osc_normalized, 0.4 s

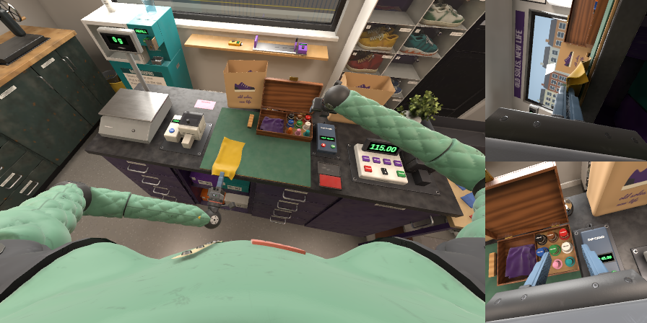R 791 -373 1075, 56 -11 -82, -20 -98 0, 59. L 529 97 913, 94 -20 27, 26 -6 -96, 3. Base. Head 0 58. Camera 131 -2 1680, 53 0 -85, 0 -100 0

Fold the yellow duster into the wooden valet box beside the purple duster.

[-0.001, 0.002, 0.002, 0.000, 0.000, 0.000, -0.07, 0.078, -0.020, 0.183, 0.072, 0.322, -0.003, 0.96, 0.000, 0.000, 0.000, 0.000, 0.000]
